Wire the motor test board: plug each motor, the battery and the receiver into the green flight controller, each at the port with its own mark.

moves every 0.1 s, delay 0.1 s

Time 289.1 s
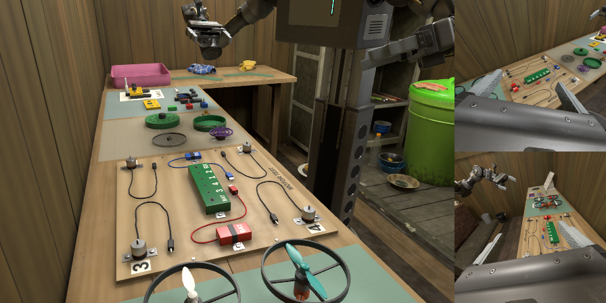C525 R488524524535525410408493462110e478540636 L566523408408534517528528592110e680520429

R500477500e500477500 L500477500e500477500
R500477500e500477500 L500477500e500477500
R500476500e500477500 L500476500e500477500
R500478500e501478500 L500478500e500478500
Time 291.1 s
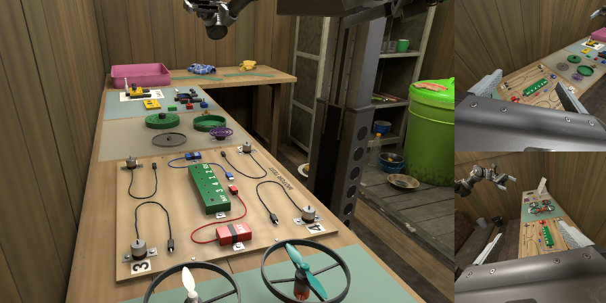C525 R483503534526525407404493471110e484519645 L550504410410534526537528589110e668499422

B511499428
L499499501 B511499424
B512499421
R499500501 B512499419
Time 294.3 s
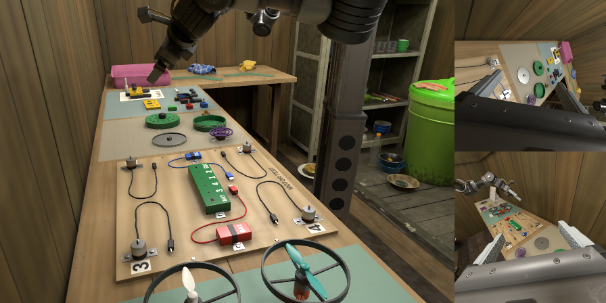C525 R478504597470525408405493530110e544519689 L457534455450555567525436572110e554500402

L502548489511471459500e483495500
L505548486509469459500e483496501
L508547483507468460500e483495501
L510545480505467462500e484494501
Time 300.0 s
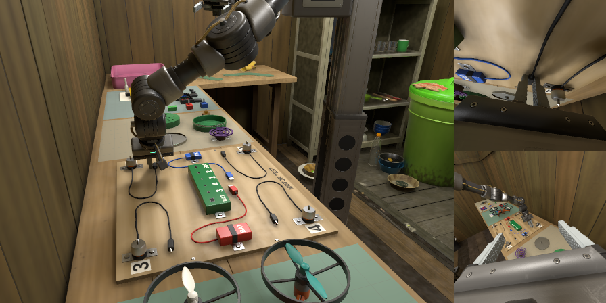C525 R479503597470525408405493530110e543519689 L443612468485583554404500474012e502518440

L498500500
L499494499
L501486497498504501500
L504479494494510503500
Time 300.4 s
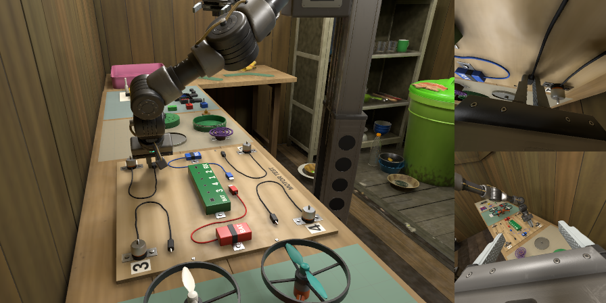C525 R478504597470525408405493530110e543519689 L442611468485583554403500474012e502518439

L506476492490516506500
L507479491488520508500
L508483489487522510500
L508486487486522511500
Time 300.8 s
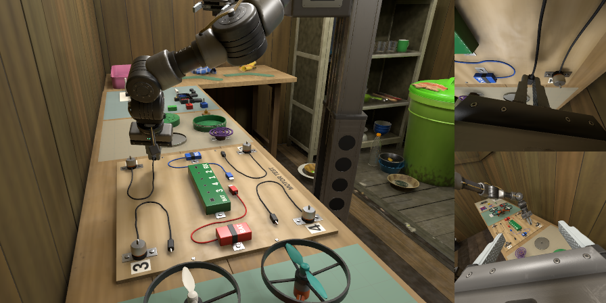C525 R479503597470525408405493530110e543519689 L445602465489589545401490496012e506514431

L509488484485522511500
L511489483485521512500
L512490482486521513500
L513491481486521514500
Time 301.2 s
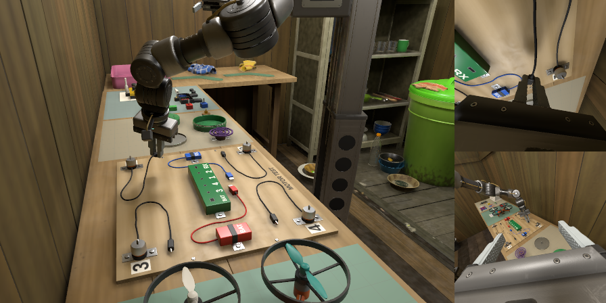C525 R478504597470525408405493530110e543519689 L448598459486594530407477528012e511509423

L513492480485520514500
L513493479485519515500
L513494478485518516500
L514495477485517517500
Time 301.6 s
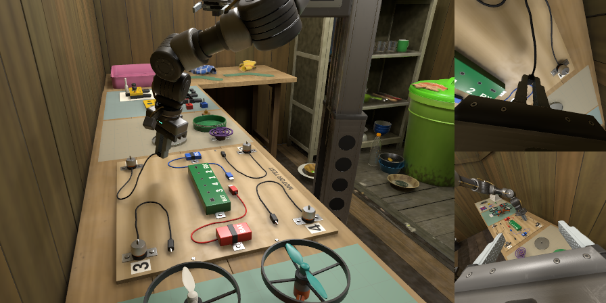C525 R478504597470525408405493530110e543519689 L453595451474595516423469556012e520504414

L515495477484517517500
L517494477483515518500
L518495478483514518500
L521496479482512519500
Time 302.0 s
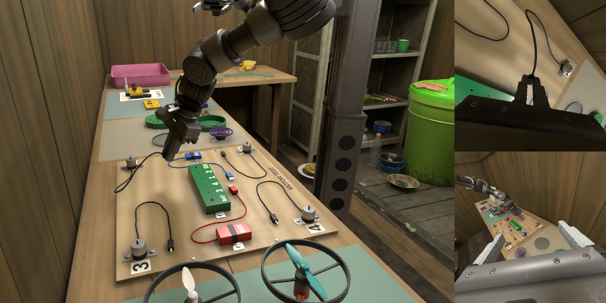C525 R478503597470525408405493530110e543519689 L459593442455589503445469578012e532499406

L523497481481511519500
L526498485480509519500
L528502492480507518500
L529506500479505517500
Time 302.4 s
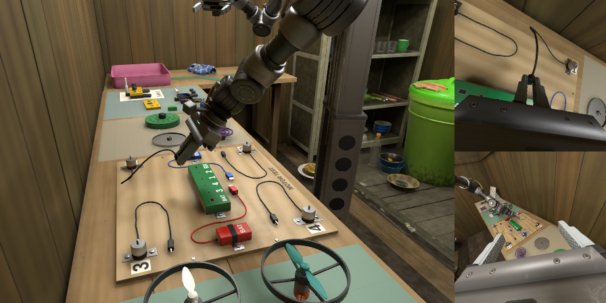C525 R478503597470525408405493530110e543519689 L469592436435575490463480591012e544496402

L527511505480503515500
L524515506483501512500
L519516506488500508500
L513514505493499505500
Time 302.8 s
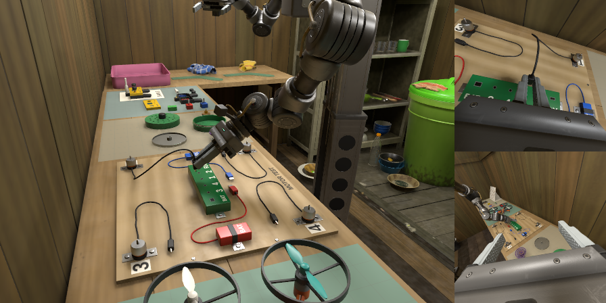C525 R478503597470525408405493530110e543519689 L479596437423559477469497595012e552512408

L507510503
L503506501
hold
hold
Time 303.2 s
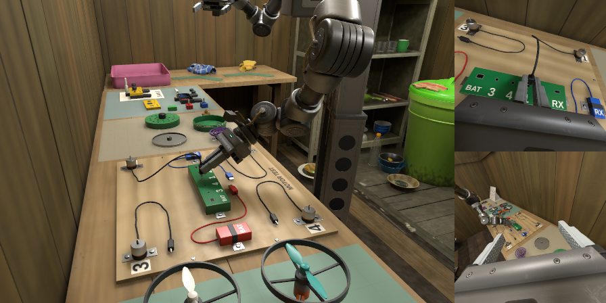C525 R478503597470525408405493530110e543519689 L482599438421556474468500595012e555519413

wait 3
L500502500
L500504501500501500500
L500506501
L500505500
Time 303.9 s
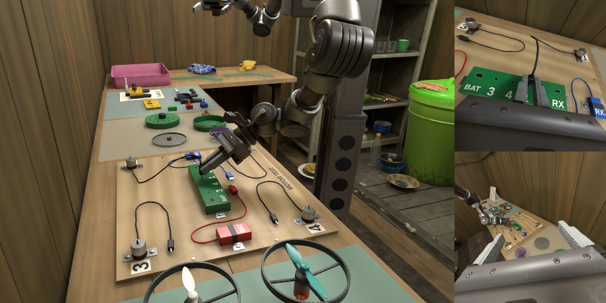C525 R478504597470525408405493530110e543519689 L482600438421556474469500595012e555520413

L500505500
L500505500
hold
L500504500
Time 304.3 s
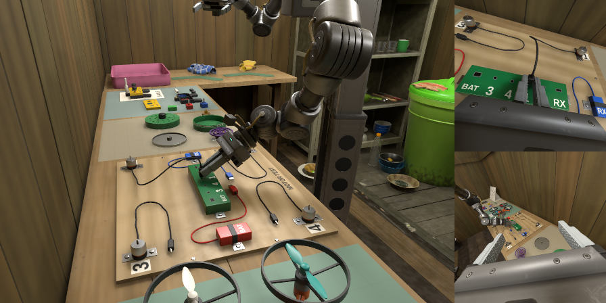C525 R479503597470525408405493530110e543519689 L482602438421556475469500595012e555521414

hold
hold
L500506500
L500507500
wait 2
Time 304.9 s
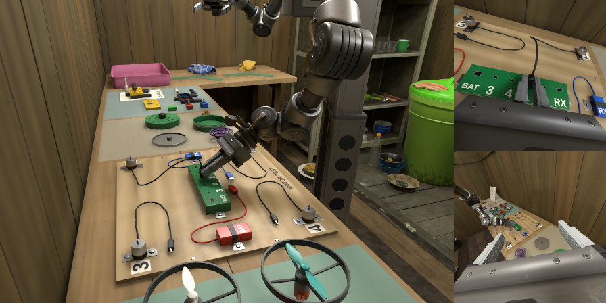C525 R479503597470525408405493530110e543519689 L482602438421555474469500595012e555521415

hold
L500507500
L500509500
L500510500
L500511500
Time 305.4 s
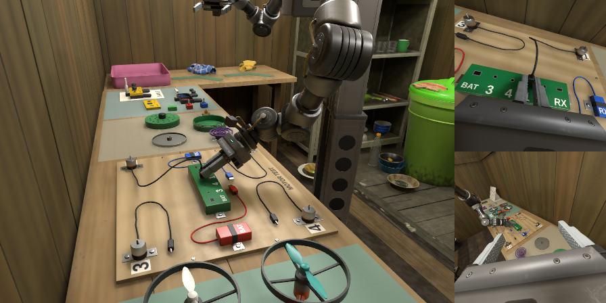C525 R479503597470525408405493530110e543519689 L482602438420554474469500595012e555522415

hold
hold
hold
hold
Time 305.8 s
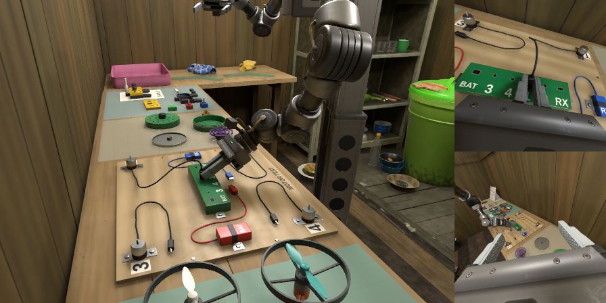C525 R479504597470525408405493530110e543519689 L482603438420555474469500595012e555522415

hold
L500505500
L500503500
L500501500
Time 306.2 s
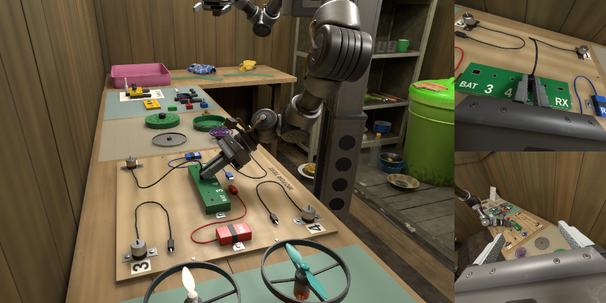C525 R479503597470525408405493530110e543519689 L482603438420555474469500595012e555522415

L500498500
hold
hold
hold
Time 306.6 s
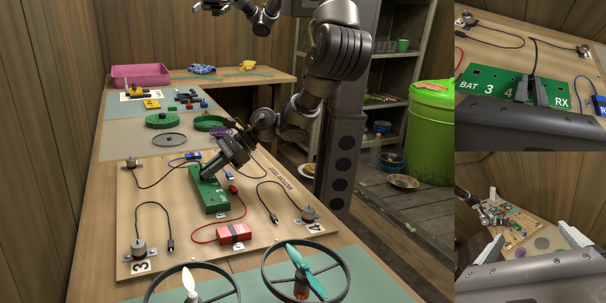C525 R478504597470525408405493530110e543519689 L482603438421556475469500595012e555521415

L501499500
hold
hold
hold
L501499500500500500515
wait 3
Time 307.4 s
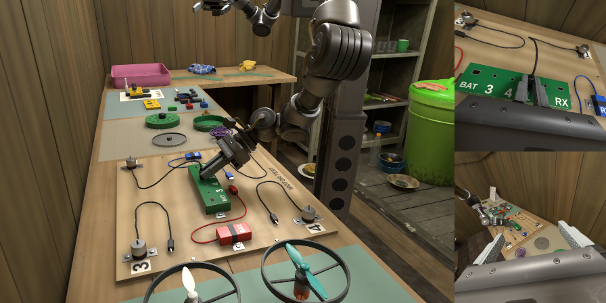C525 R478503597470525408405493530110e543519689 L482603438421556475469500595016e555521415

hold
L500501501
L501499501
L506494502
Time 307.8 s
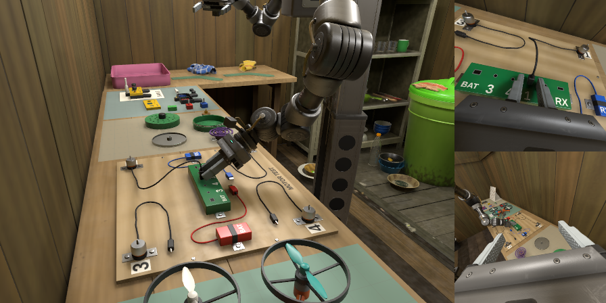C525 R478503597470525408405493530110e543519689 L482603438421556475469500595027e555521414

L512485504
L519474506
L519463502500499500500
L513454490501498499500
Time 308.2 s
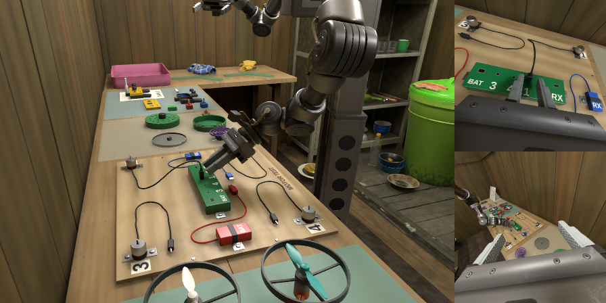C525 R478504597470525408405493530110e543519689 L486598440421557475469500595027e557519413

L502455475503497498500
L491467456504496498500
L484483444504494497500
L480494437504491496500
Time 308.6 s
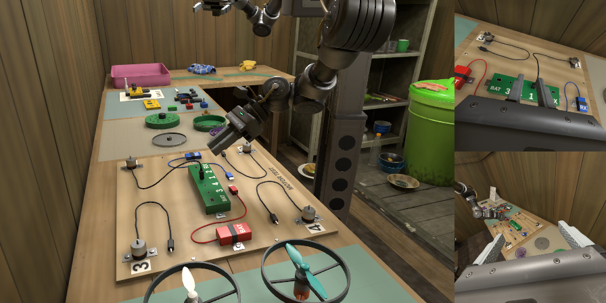C525 R479503597470525408405493530110e543519689 L488582432424559474466497594027e557503403

L479500437505488495500
L481506442506483494500
L483510448506479493500
L486513456506475493500
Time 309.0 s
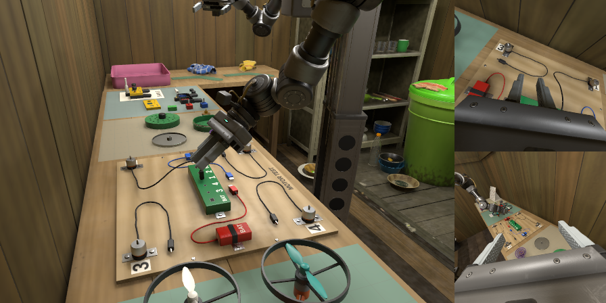C525 R478503597470525408405493530110e543519689 L481582408431565467452494588027e552486397

L488515463505473493500
L490516471505472494500
L491516476504472494500
L494516481504472495500
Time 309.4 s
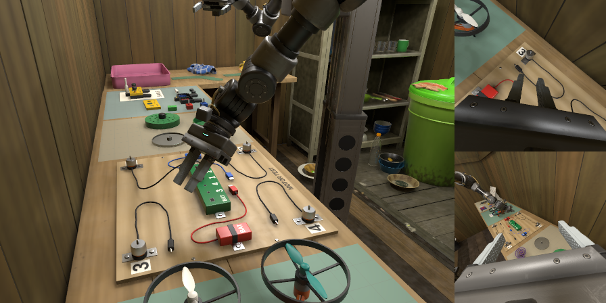C525 R478503597470525408405493530110e543519689 L475587393451572452425493566027e547487398

L495515485504472495500
L496516488504471496500e473534521
L496515491504471496500
L496515492504471496500
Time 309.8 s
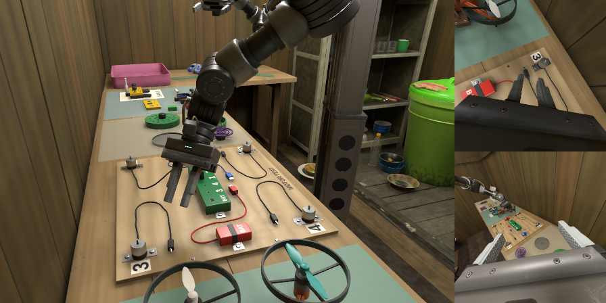C525 R478503597470525408405493530110e543519689 L473593386475577442406495534027e539499404

L496516493504472496500
L497517494503476497500
L497518495503481498500
L498517495502488499500
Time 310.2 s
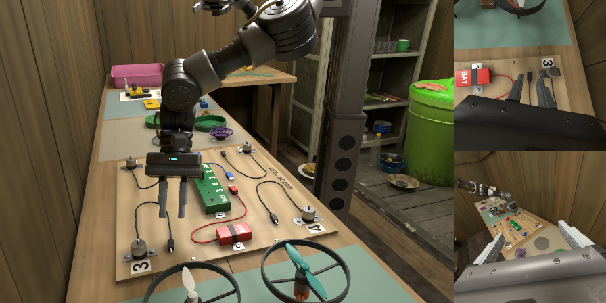C525 R478504597470525408405493530110e543519689 L471599382501581441400499497027e527510414

L498513496501494499500
hold
hold
hold
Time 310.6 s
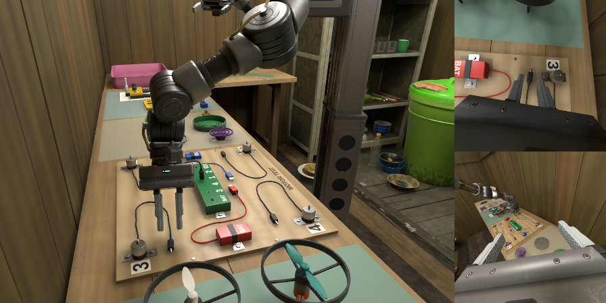C525 R478504597470525408405493530110e543519689 L471604381509582444401500486027e521514420

L500504498499499500500
L500508496499498500500
L500512495500497500500
L500512495
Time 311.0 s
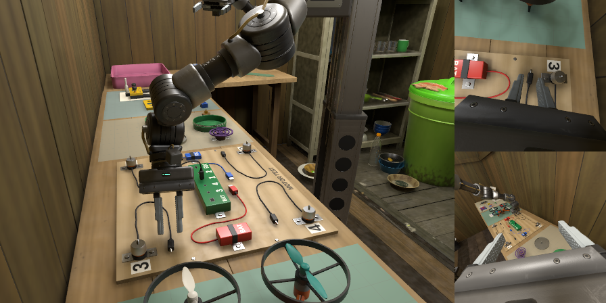C525 R478503597470525408405493530110e543519689 L471606380510582443401500484027e520514421

L500513496
L501511496500499501500
L501509498
L500505498
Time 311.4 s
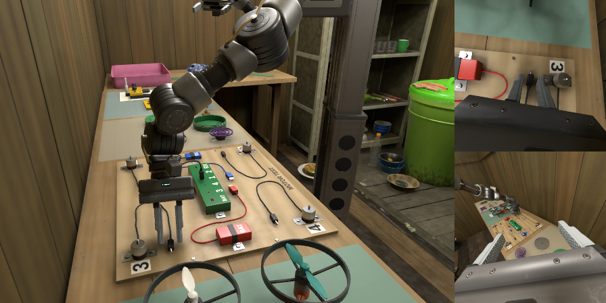C525 R478504597470525408405493530110e543519689 L471611378510582444402500482027e518516424

L500503499
L500501500
hold
hold
L500500500500500500473
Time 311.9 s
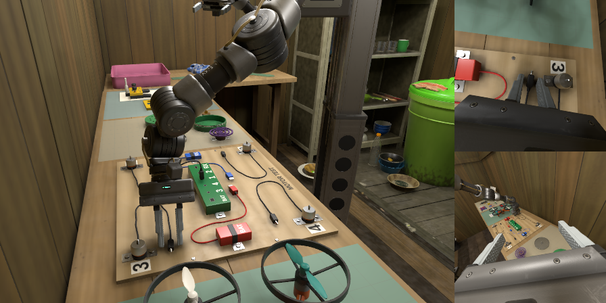C525 R478504597470525408405493530110e543519689 L471612378510582444402500482027e517517425

hold
hold
hold
hold
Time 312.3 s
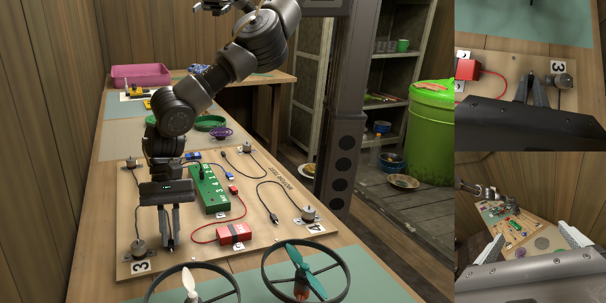C525 R478504597470525408405493530110e543519689 L471612378510582444402500482012e517517425

hold
L500497501
L500490502
L500484503502497503500
L501480504506492509500
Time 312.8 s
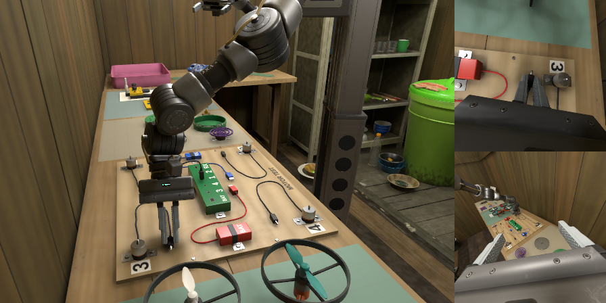C525 R478504597470525408405493530110e543519689 L471609378510582444402499482012e518516424

L501481505509487514500
L501483505511484518500
L500485506513482520500
L500486506513482521500
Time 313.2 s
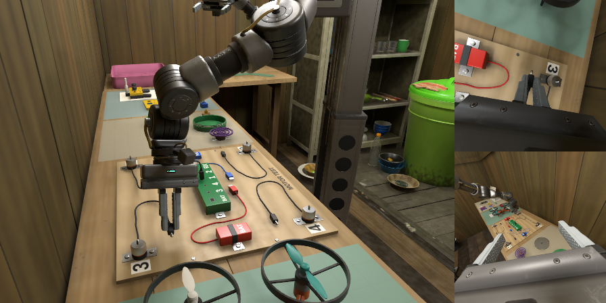C525 R478503597470525408405493530110e543519689 L471602380502589455408484464012e525512416

L500485507513482521500
L501485508513482521500
L500485510514481521500
L500486513514481521500
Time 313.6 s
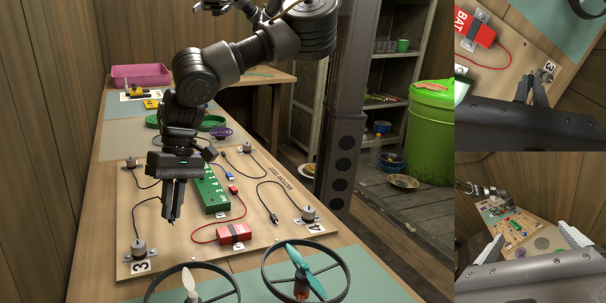C525 R478504597470525408405493529110e543519689 L471597383485594469427468440012e538509409

L500487516513482521500
L500488518513482521500
L500488520513482521500
L500490523513482521500
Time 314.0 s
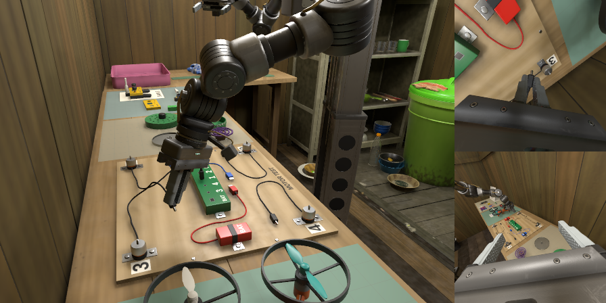C525 R478504597470525408405493529110e543519689 L471592389466591479454464419012e552505405

L501491526513482522500
L501493529512482521500
L501493531512482521500
L502494536513482521500
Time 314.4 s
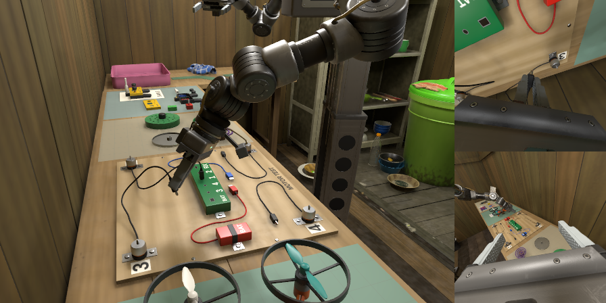C525 R478503597470525408405493530110e543519689 L471588400446582482485470406012e566508405

L507494539513482521500
L515494541512482520500
L525499537511483519500
L536508528510485518500
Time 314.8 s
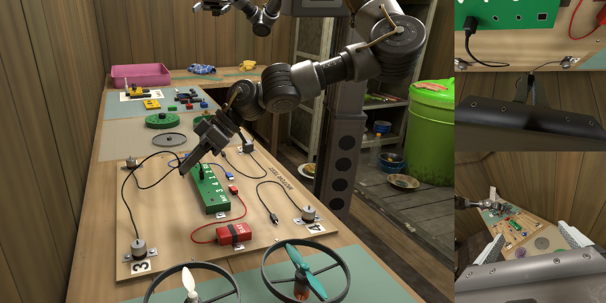C525 R478504597470525408405493530110e543519689 L474586414430568480515487402012e583520417

L538519518508488515500
L528529510504492509500
L515533506502496504500
L505527503
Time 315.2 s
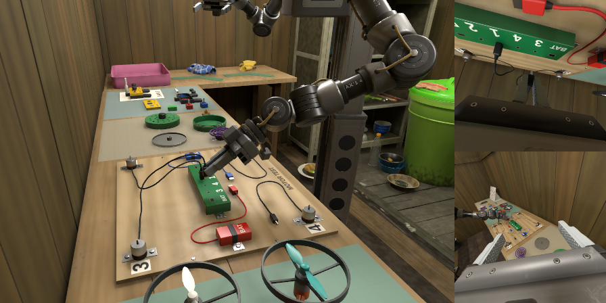C525 R479503597470525408405493530110e543519689 L487593421422558474531499405012e600530435

L502517501
hold
L501502501
hold
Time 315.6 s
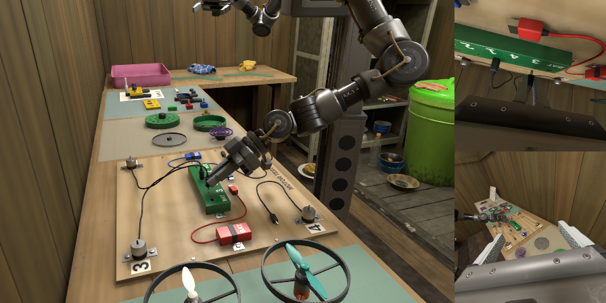C525 R478504597470525408405493530110e543519689 L487599421422557474531500405012e600533439

hold
L500503499
L499506499
L500507499
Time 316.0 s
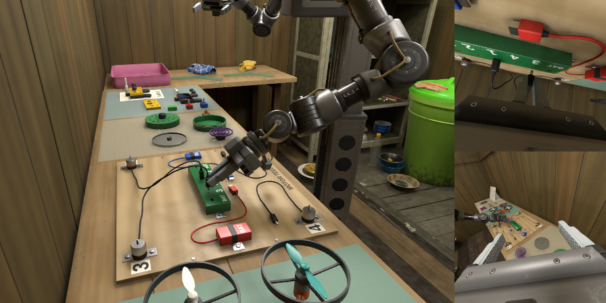C525 R478504597470525408405493530110e543519689 L487600421422558474531500405012e599533439

L500506500500500501500e497501499
L500505500e498501499
L500505500
L500504500
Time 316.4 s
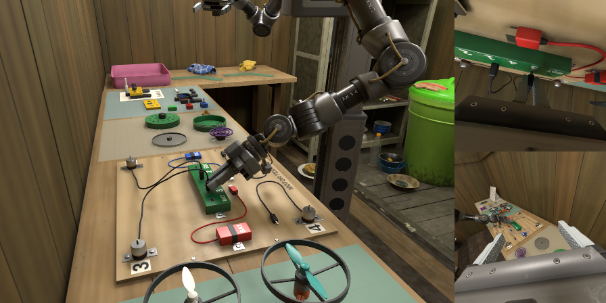C525 R479503597470525408405493530110e543519689 L487602421422557475531500405012e598534439

hold
hold
hold
L500504500
L500507500
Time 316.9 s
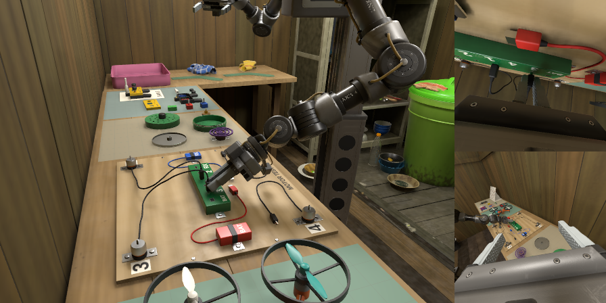C525 R479503597470525408405493530110e543519689 L488602421422557474531500405012e598534439

L500509500
L500510500
hold
hold
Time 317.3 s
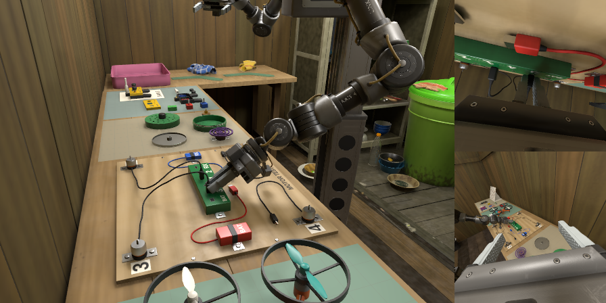C525 R479503597470525408405493530110e543519689 L488604421421556474531500405012e598535440

hold
L500505500
L500503500
L500501500
L500499500
L500498500
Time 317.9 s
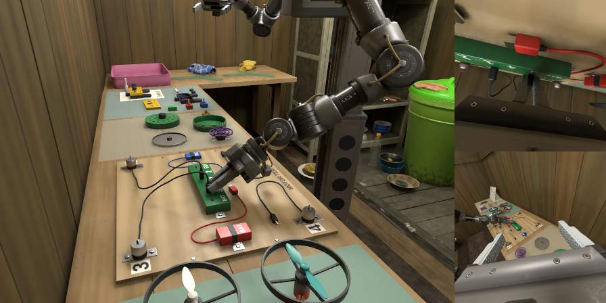C525 R479504597470525408405493530110e543519689 L487604421422556474531500405012e598535440

hold
hold
L500498500500500500515
hold
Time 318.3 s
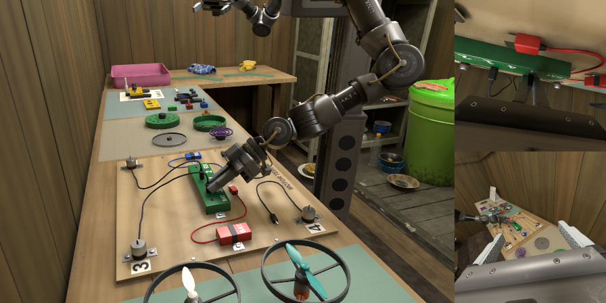C525 R478503597470525408405493530110e543519689 L487604421422557475531500405012e598534440

hold
hold
L501500501
L503498501
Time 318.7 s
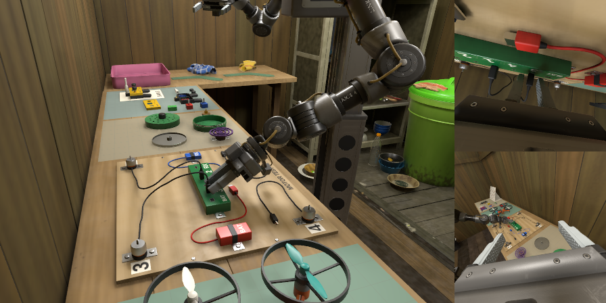C525 R478503597470525408405493530110e543519689 L487603421422557475531500405027e598534439

L506495502
L510490503
L513487504
L515483504
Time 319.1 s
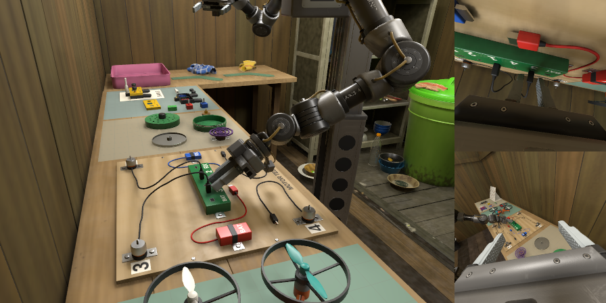C525 R478504597470525408405493530110e543519689 L490601422422557475531500405027e600533439

L514481504
L513479504
L511479504
L509481503
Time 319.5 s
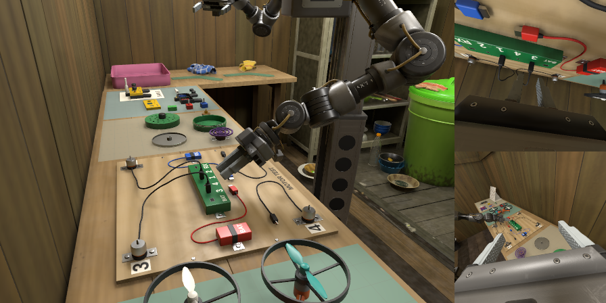C525 R478503597470525408405493530110e543519689 L496593424422557475531500405027e607528438

L506486502
L503491501
hold
hold
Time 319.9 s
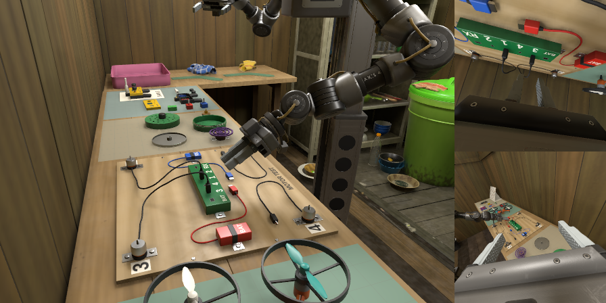C525 R478503597470525408405493530110e543519689 L498588425422557475531500405027e611524437

hold
B499500501
B491500510
B476499526
R503499499 L503500499 B460498545
